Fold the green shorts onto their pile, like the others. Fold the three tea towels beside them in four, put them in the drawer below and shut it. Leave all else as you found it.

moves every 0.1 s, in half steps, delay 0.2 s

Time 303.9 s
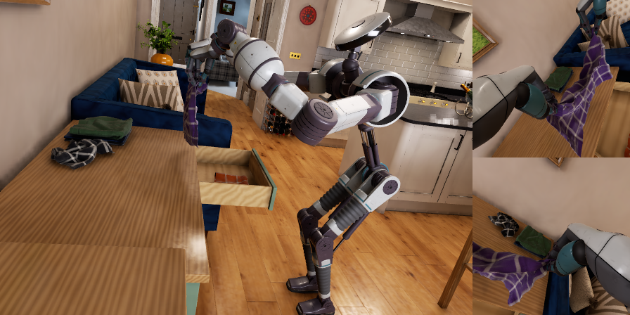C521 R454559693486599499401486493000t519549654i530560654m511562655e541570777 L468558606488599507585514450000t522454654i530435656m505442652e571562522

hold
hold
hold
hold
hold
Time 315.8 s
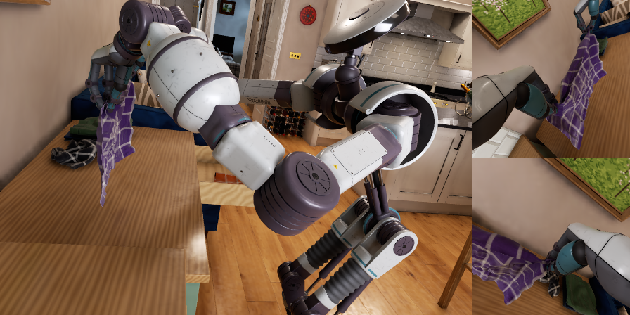C521 R410556563482598498402482493000t519549654i530560654m510562655e498569647 L426554465485598510580518443000t522454654i530435656m505442652e533564386

hold
hold
hold
hold
hold
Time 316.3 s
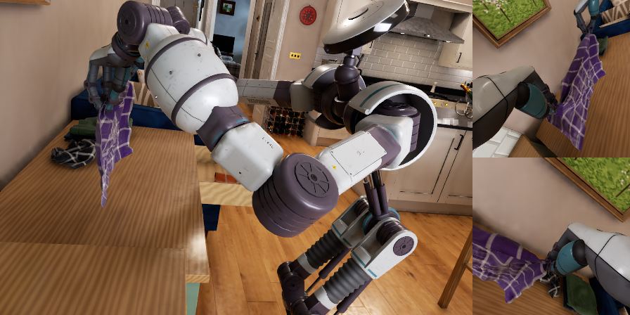C521 R409557562483598499402482493000t519549654i530560654m510562655e497569647 L426555464485598510580518443000t522454654i530435656m505442652e533564386

hold
hold
hold
hold
hold
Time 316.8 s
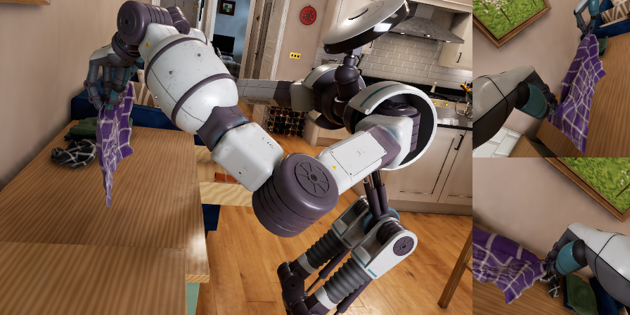C521 R409557562483598499402483493000t519549654i530560654m510562655e497569647 L425555464485598510580518443000t522454654i530435656m505442652e533564386

hold
hold
hold
hold
hold
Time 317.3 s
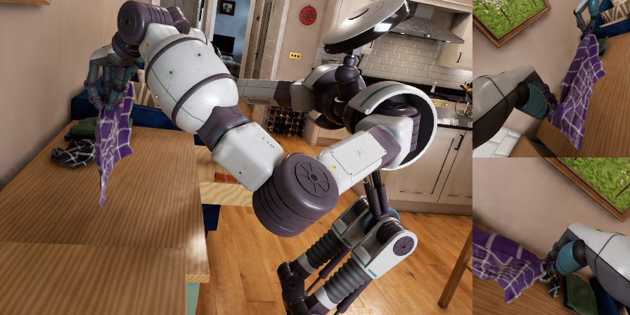C521 R409557562483598499402483493000t519549654i530560654m510562655e497569647 L425555464485598510580518443000t522454654i530435656m505442652e533564386

hold
hold
hold
hold
hold
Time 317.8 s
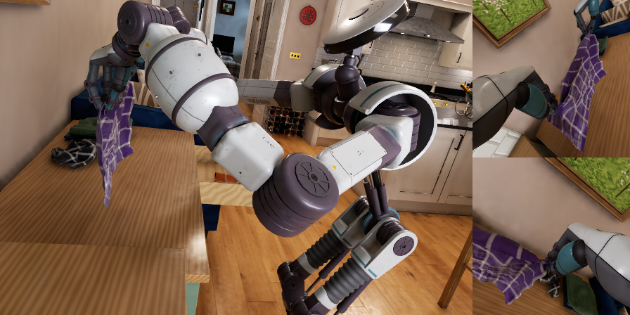C521 R409557562483598499402482493000t519549654i530560654m510562655e497569647 L425555464485598510580518443000t522454654i530435656m505442652e533564386

hold
hold
hold
hold
hold
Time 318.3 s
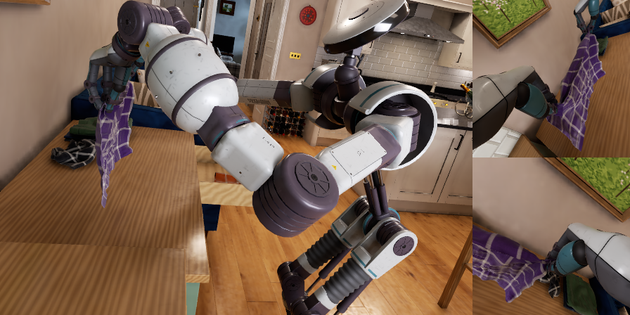C521 R409557562483598499402482493000t519549654i530560654m510562655e497569647 L425555464485598510580518443000t522454654i530435656m505442652e533564386

hold
hold
hold
hold
hold
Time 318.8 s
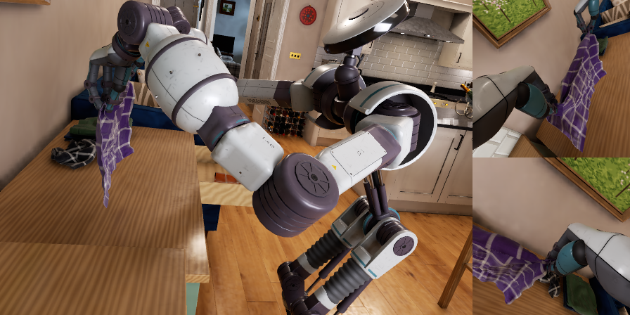C521 R409557562483598499402482493000t519549654i530560654m510562655e497569647 L425555464485598510580518443000t522454654i530435656m505442652e533564386

hold
hold
hold
hold
hold
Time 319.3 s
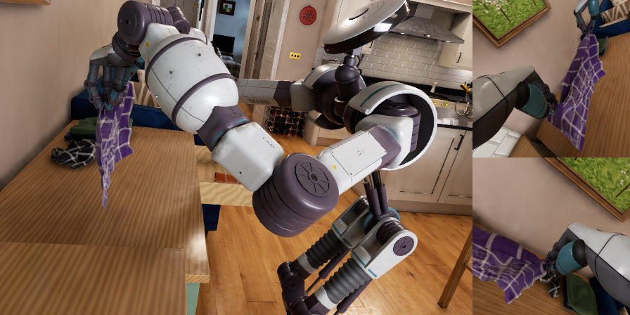C521 R409557562483598499402482493000t519549654i530560654m510562655e497569647 L425555464485598510580518443000t522454654i530435656m505442652e533564386

R493500496499500502500 L493500496499498502500
R485502490500498504500 L484502492498496504500
R474506485499498506500 L476506486498492508500
R465508480500496509500 L467508481497490510500
R458510477499496511500 L458510477496486512500
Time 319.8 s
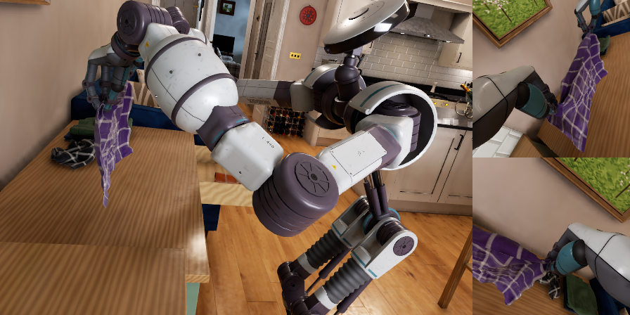C521 R407557561481598498402481492000t519549654i530560654m510562655e496570645 L423555463483598509581519444000t522454654i530435656m505442652e533564386

R454510475498496513500 L454512477495486513500
R452514476497496514500 L451514478495484513500
R451514478497496514500 L452514480495484515500
R451516478497494514500 L451516482495484515500
R450514479499494515500e496512489 L451516482496484516500
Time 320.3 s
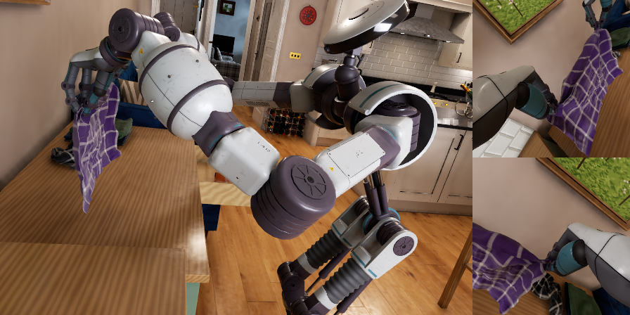C521 R395560555471596496405471489000t519549654i530560654m510562655e494574640 L411558457472596503585526454000t522453654i530435656m505442652e532566388

R451516482499496515500 L450516484496484516500e494508508
R451516486497496514500 L451516486495486515500
R448516487497496514500 L449518490495488513500
R444520492497498514500 L446522491495492513500
R440520490498498513500 L440520490498496513500
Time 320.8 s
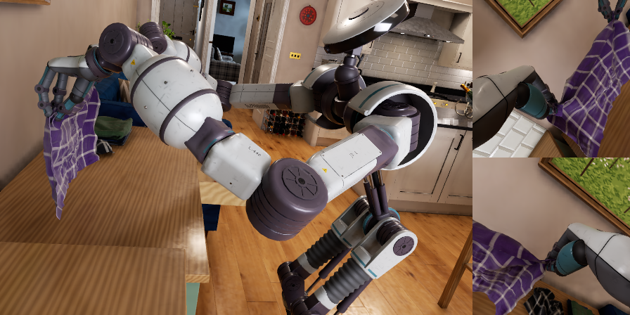C521 R382564550461592494409460486000t519549654i530560654m510562655e492577635 L398562452460592495587535465000t522453654i530435656m505442652e530569391

R436522490498500513500 L437522488498498513500
R436520490498500513500 L434522489498500513500
R438524489496500512500e491512473 L437524488498500513500
R444524492497500514500e493512479 L444524492498500513500
R451526491497500514500 L453526492498500513500
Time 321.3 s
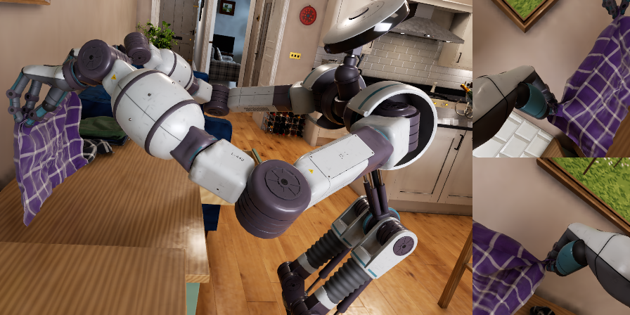C521 R365569547452587492414452485000t519549654i530560654m510562655e490580628 L381567449452587492584543466000t522453654i530435656m505442652e524573398

R465530494498500513500 L467530495496500512500e495516511
R481530497497500510500 L482532495497500510500e504518502
R504540500 L504540500499500506500e514526494
R522546505 L522546505e524534488
R535544506 L535544506e530534480
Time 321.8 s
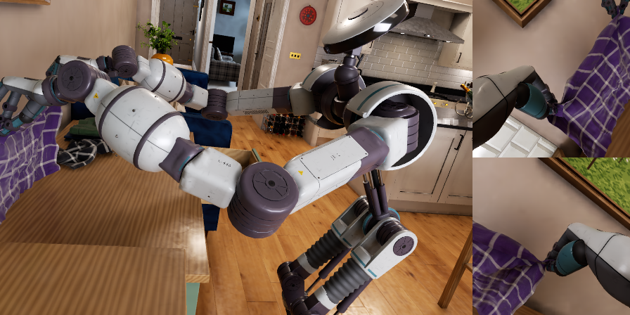C521 R356578545444583491419444486000t519549654i530560654m510562655e490586625 L372576448444582491579550465000t522453654i530435656m505442652e523578400

R543540508499500502500 L543538508499500502500e534532477
R547530508 L547528508e535526475
R552518508 L552516508
R555514510 L556512508
R557510511 L558510509
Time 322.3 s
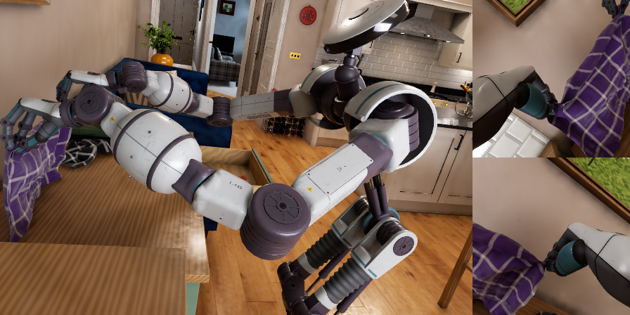C521 R367587547443582490419442487000t519549654i530560654m510562655e497594633 L383585450443581490579551465000t522453654i530435656m505442652e532585394

R557510511 L558508509
R558512509e528508539 L558514509
R555518510 L555516510
R554518509 L554516509e534510477
R552522508 L554520509e536508478
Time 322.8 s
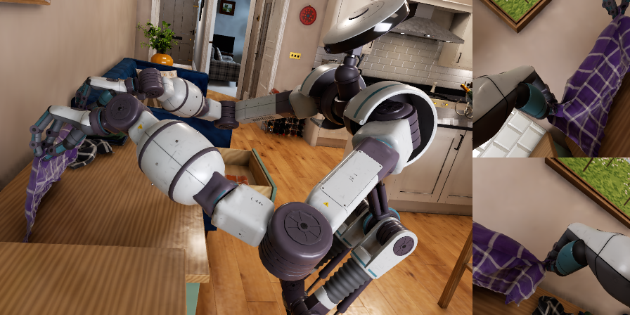C521 R381589550443582490420442487000t519549654i530560654m510561655e505597643 L397588452443582490579551465000t522453654i530435656m505442652e542590388

R552522508 L552522508
R552526508 L552526508
R552528508 L550526507
R549528509501500498500 L549528509501500498500
R547528508e529504528 L549528509
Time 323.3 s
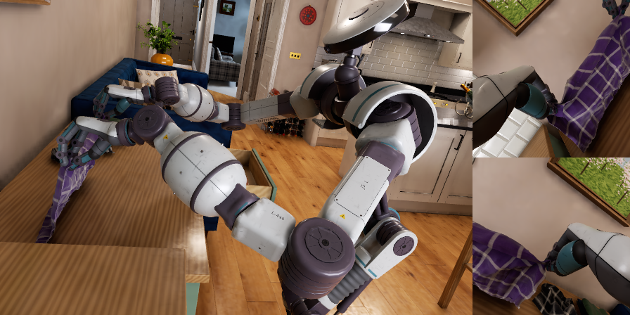C521 R395595552443582490419442487000t519549654i530560654m510562655e514601650 L411594454443582491579551465000t522453654i530435656m505442652e552594383

R547532508 L549530509501500498500
R547532508501500498500 L547532508
R546536507502500496500 L546534507500500496500
R545534509502500496500 L544534506e530506486
R543536508 L544536506e531506487
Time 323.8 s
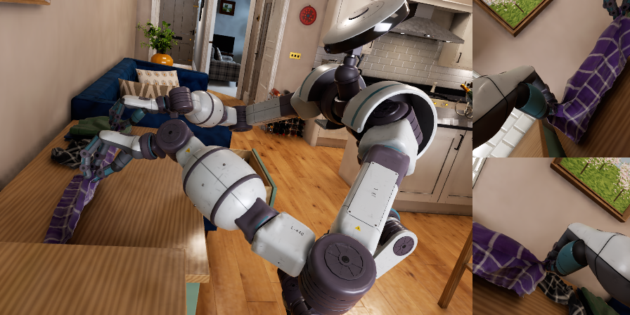C521 R408603554444582491419443487000t519549654i530560654m510562655e522604657 L424601456444582491579551466000t522453654i530435656m505442652e561598379

R544540506499500497500 L544538506501500498500
R542538505499500497500 L543538508500500496500
R541540507500500496500e528500521 L542538505500500496500
R541540507 L541538507500500496500
R538540508502500496500 L539540506
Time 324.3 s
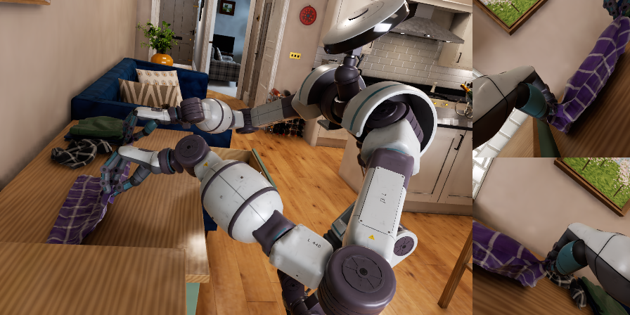C521 R419613556446584491418445487000t519549654i530560654m510562655e530606663 L435611458446584491581548466000t522453654i530435656m505442652e570601376

R540542505501498494500 L539542506500500496500
R538542505 L538542505500500496500
R537544507502500496500 L538544505502500496500
R537546507502500496500 L537544507502500496500
R535544506500500496500e524502514 L537544507500500496500
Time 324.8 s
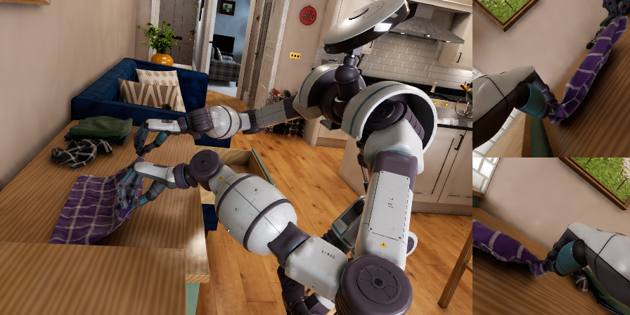C521 R430624558449585491416448486000t519549654i530560654m510562655e537608667 L446622460449585492582546466000t522453654i530435656m505442652e578604375

R536544505500500496500e522502513 L537544507500500496500e525504495
R535544506500500496500e523504512 L536546505500500496500
R535546506502500496500e524506510 L534544504500500496500
R530542506502500496500 L532542507500500496500
R525536504502500496500 L526534506
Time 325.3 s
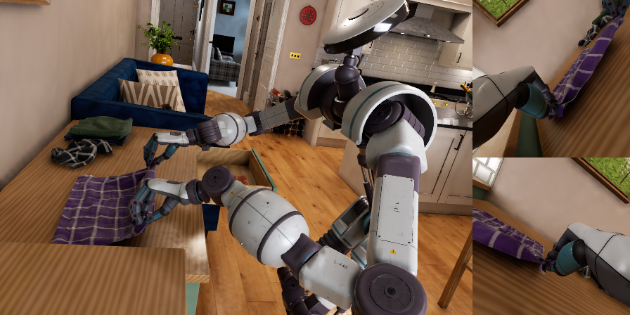C521 R439636560452587492414451486000t519549654i530560654m510562655e544609670 L455634461452587492584543466000t522453654i530435656m505442652e585607374

R519528503 L519528503502500496500
R513520502499500497500 L513520502
R506510501
L503504499
hold
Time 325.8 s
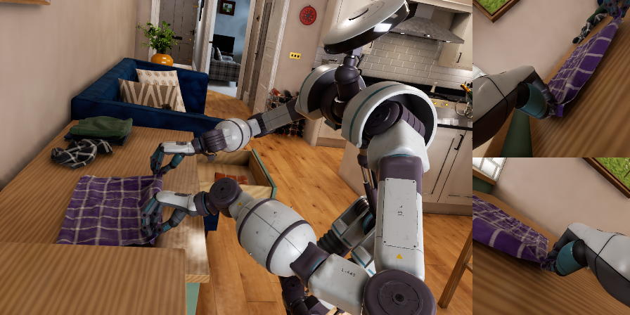C521 R445643560454588492413453486000t519549654i530560654m510562655e547610671 L461642463454588493585542467000t522453654i530435656m505442652e589609374

L500500500
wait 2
R502500501t507538482 Li498529487m502507496
R502500501501500498500t505525489i499488494m497495496 L503500499499500497500t502473488i499516493m501499498
R502500501503500495500t503500497i500511500m497511500 L504500497501500494500t500498497i500495499m500483502
R504500502502500492500t503480500i500526501m498526502 L504500497502500492500t499517499i499481500m500477502
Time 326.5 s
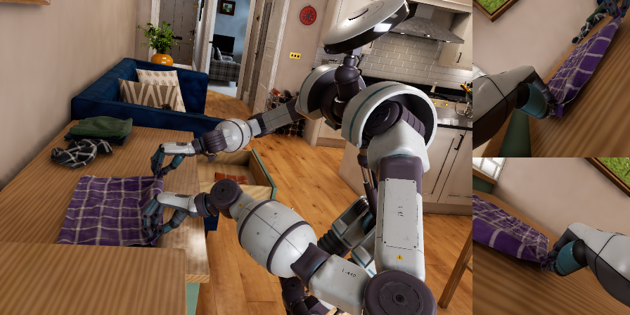C521 R445644561455589492412454485000t518549653i531560654m508562654e547610671 L461642463455589492585540467000t522453654i531434656m505440652e589608374

R504500502500500491500t503476500i499526501m498524500 L504500497502500492500t499522500i499478500m501474502
R503500504501500489500t502479501i499521500m499518499 L505500498501500489500t500522501i499480499
R504498504503500490500t500492500i500508500m499506499 L505498498501500489500t500509500i500492499
R505500503503500490500i500502500 L505500498501500489500t500501500
R505500503503500490500t500501500 L505500498501500489500
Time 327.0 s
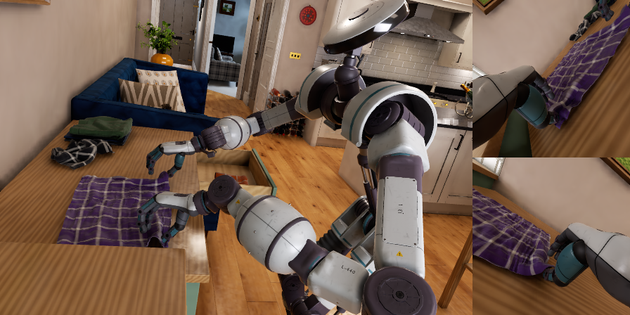C521 R446644561462592494409461485042t522527653i530589655m506589654e545608672 L463642462462592494588534467042t521474653i529411655m506412654e587605373

R503500504502500487500m500499500 L505500498503500490500
R503500504502500487500 L505500498504500488500
R504500502501500489500 L505500498502500487500
R504500502502500492500 L504498500501500489500
R503500504502500492500 L504500500502500492500
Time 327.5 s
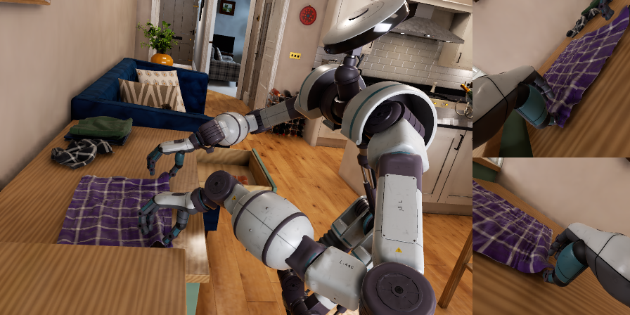C521 R448644562472596495405471484040t522528653i530588655m506588655e543606671 L465642461472596495591525468041t521472653i530411655m506411654e584603372

R504500502501500494500 L503502499501500494500
R502500501500500496500 L501500498
L502500501501500498500
hold
hold
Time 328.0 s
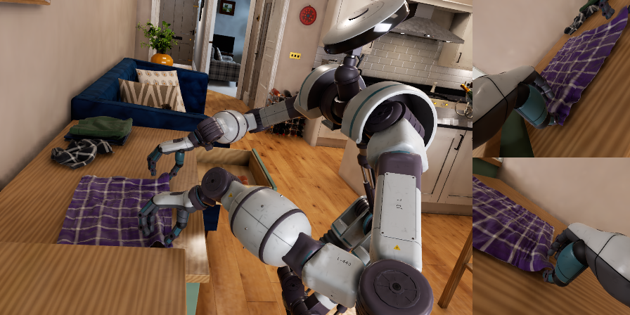C521 R449644562476597496404475484040t522528653i530588655m506588655e542605671 L465642461476597496592522468041t521472653i530411655m506411654e583602372

hold
R510486503502498496500t500496500i500504500m500504500e495482506 L508486497500502496500t500504500i500497500m500497500
R517470506502496492500t500492500i500507500m500508500 L518470496502502492500t500507500i500493500m500493500
R523452507505494487500i500507500 L525454495502500487500t500507500i500493500m500493500
R526448506505490482500 L527452496502500483500
R510444503505482487500 L513448500503508486500e482460487
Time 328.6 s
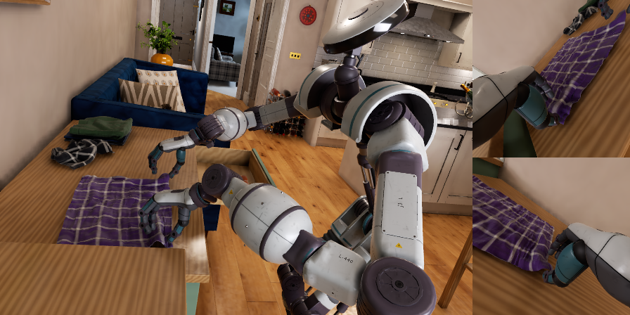C521 R451640563479598497404479482050t521523653i530593655m506594655e540600673 L468638461479598497593519467050t521477653i530407655m506407654e583598370

R493452496504474491500 L501456507501518489500
R478458491504470493500 L492462516502522492500
R468460484501468494500 L488466523502522492500
R460462478501468494500 L485468530502522492500
R453466474501468494500 L485472535501522494500
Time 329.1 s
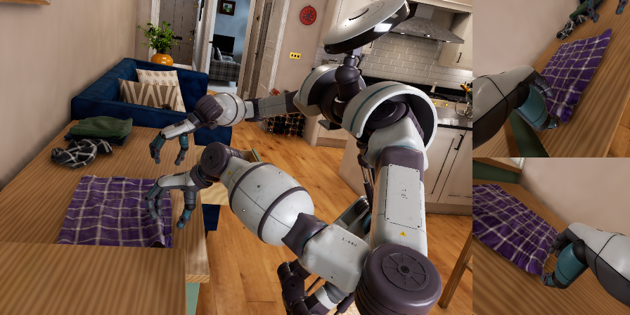C521 R450627562490599498409490459056t521520653i530596655m506596655e535592674 L470626464490599500589509455055t521480653i530404655m506404654e577591369

R448474469503470495500 L481478538501522494500
R449480468502470496500e449496463 L481484538501520494500
R449486468502470496500e450496461 L481488538501520494500
R449490468502470496500 L482492536503520495500
R453496465502468496500 L482496536502520496500
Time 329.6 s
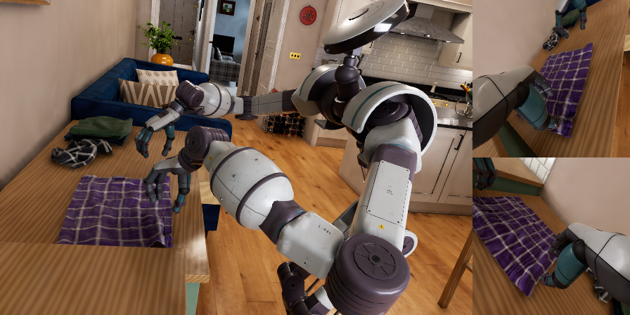C521 R439621555495600498422495437056t521520653i530596655m506596655e522591665 L466621472495600501580505440055t521480653i530404655m506404654e564592374

R453498461501468498500 L482500536499520497500
R452500458500468500500 L479500537498518499500
R452500453500470500500 L478500536500518500500
R450500448502470501500 L478500536500518500500
R450502444502468501500 L475500537498518499500
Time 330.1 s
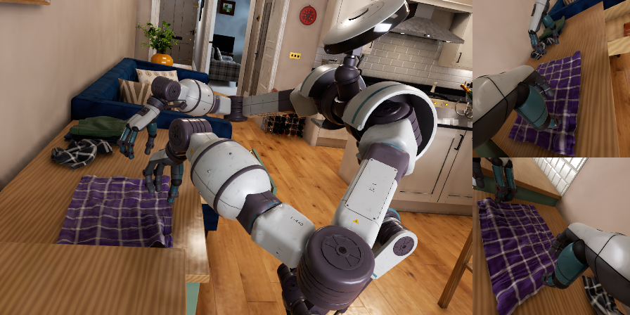C521 R425620544499600498446498416056t521520653i530596655m506596655e509592651 L461620483498600501567502425055t521480653i530404655m506404654e553594381

R447504440502468501500 L474500538498518499500
R447506440502470501500 L472500537499518497500
R451508442502472501500 L474500534501516498500e460496531
R456506449502476501500 L476498530500514500500
R468504461502482501500 L483500525500510500500
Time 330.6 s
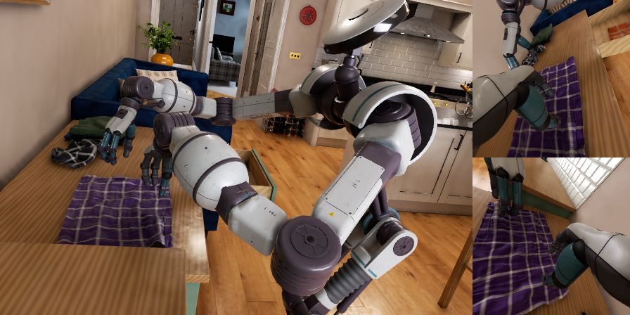C521 R413621530500600499470499405056t521520653i530596655m506596655e495592630 L455620492500600500555500416055t521480653i530404655m506404654e541594390

R478506473502488501500 L489500517500506500500
R489502486 L493498510
L498498504499502502500
hold
L502500501500500500500
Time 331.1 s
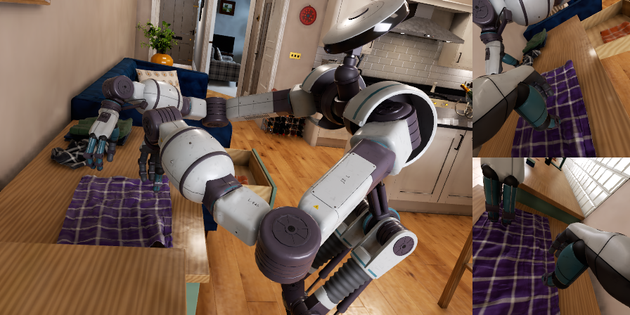C521 R407622522500600500482500402056t521520653i530596655m506596655e490591620 L451620496500600500549500413055t521480653i530404655m506404654e537594394

hold
hold
R499504493500496500500 L499504502500502500500
R498510486500492500500 L500510504500504500500
R497516474500488500500 L500516509500508500500
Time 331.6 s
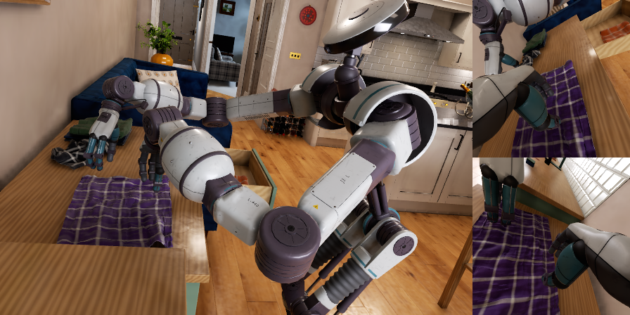C521 R407623521500600500483500401056t521520653i530596655m506596655e490591619 L451620497500600500548500412055t521480653i530404655m506404654e537594394

R497522467500486500500 L501520512500510500500
R497526458500482500500e484498456 L499526515500510500500
R497528453500480500500 L498530517500512500500
R496528451500478500500 L500530518500514500500
R496530451500478500500 L502530519502514501500
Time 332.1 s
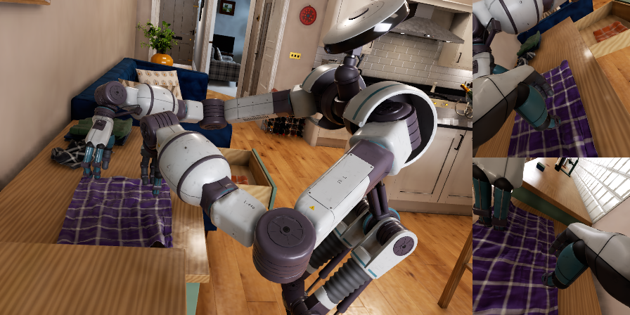C521 R406629511500600500499500400056t521520653i530596655m506596655e487591609 L451627500500600500539500408055t521480653i530404655m506404654e536597397

R495530453502478501500 L502530519502512501500
R495530453502478501500 L500530518500512500500
R496526455500480500500 L499526515500512500500
R497522462500484500500 L500524513500512500500
R497516474502488501500 L501516512500508500500
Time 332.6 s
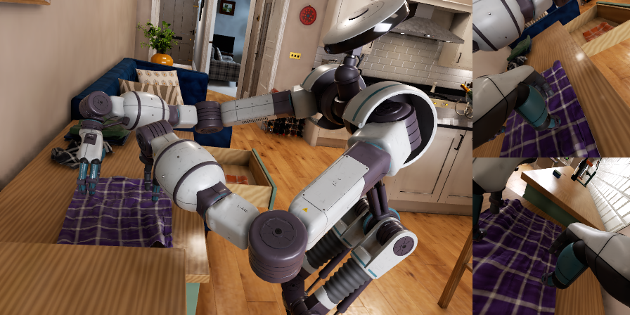C521 R405636500501600500517500401056t521520653i530596655m506596655e483591592 L451634505500600500529500404055t521480653i530404655m506404654e534601401

R498510481501492503500 L500512509500504500500
R500506491499496502500 L500506504500502500500
hold
R500500500
hold
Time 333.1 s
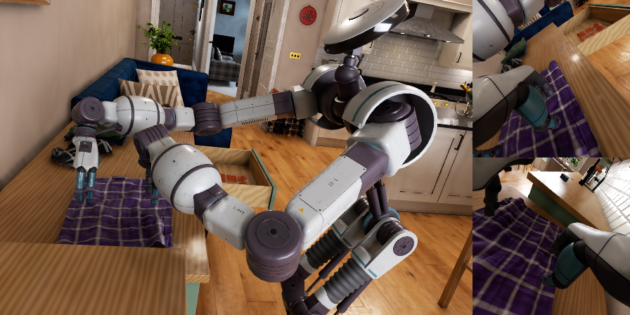C521 R404639496500600500524500403056t521520653i530596655m506596655e483590586 L451636507500600500525500403055t521480653i530404655m506404654e533602403

hold
R500504500 L500504500
R500508500 L500510500
R500514500 L500516500
R499518497 L500518500502500501500
R499524497 L502524501
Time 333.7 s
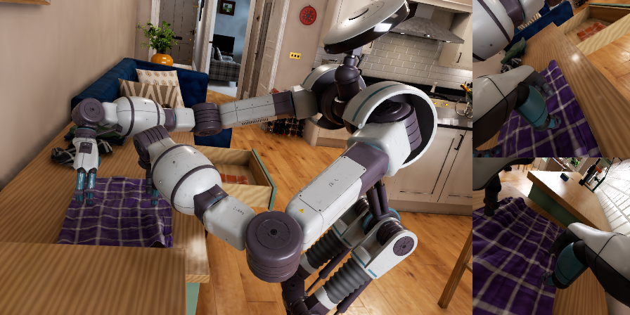C521 R404640496500600500523500403056t521520653i530596655m506596655e483591586 L451638507500600500525500403055t521480653i530404655m506404654e533603403

R500526496 L502526501
R501524498 L500524500e504504500
R501520498 L499520502e503502499
R501516498 L500516500502500501500
R501514498 L500514500
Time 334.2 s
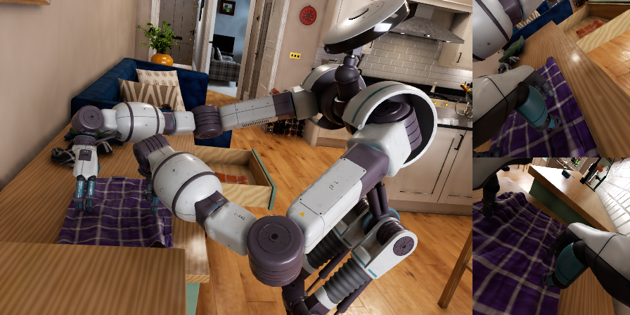C521 R404647495500600500523500403056t521520653i530596655m506596655e484593584 L451645507500600501525501403055t521480653i530404655m506404654e535605403

hold
hold
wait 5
R500502500 L500502500
R500506500 L500506500
R500508500 L500508500
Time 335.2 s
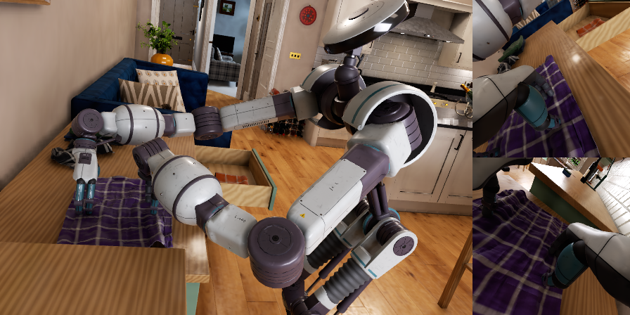C521 R404648495500600500523500403056t521520653i530596655m506596655e484594584 L451646507499600502525502403055t521480653i530404655m506404654e536606403

R500510500 L500508500
R500508500 L500508500
R500510500 L502510501
R499510502 L500510500
R499510502 L500510500
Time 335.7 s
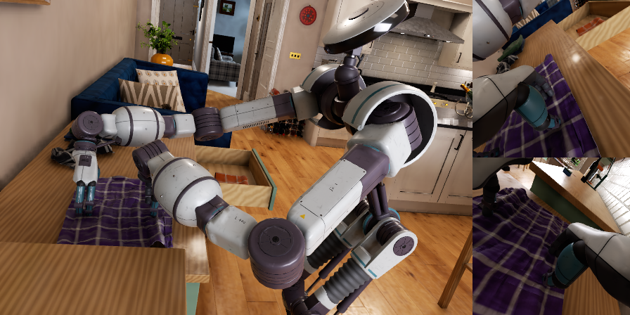C521 R405650495500600500523500403056t521520653i530596655m506596655e484595583 L451648507499600502525502403056t521480653i530404655m506404654e536607403

Lt501501500
Rt500500501
Lt502501500
Lt502501501
R499510502501500498500t500499500
hold
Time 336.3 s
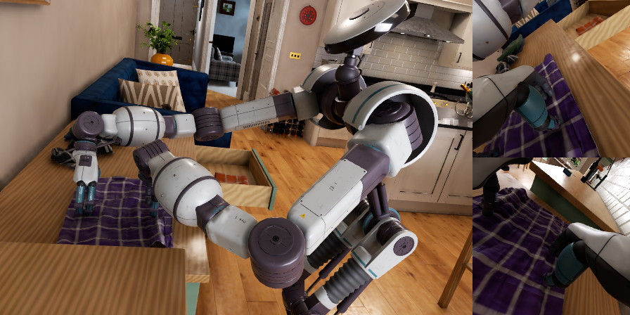C521 R405650495500600500523500403055t521520653i530596655m506596655e484595583 L451648507499600501525501403056t520480653i530404655m506404654e536607404

hold
Rt501499500 L500510500501500498500t502501500
L500510500498500499500
L500510500498500499500t503501500
R499512502 L500508500
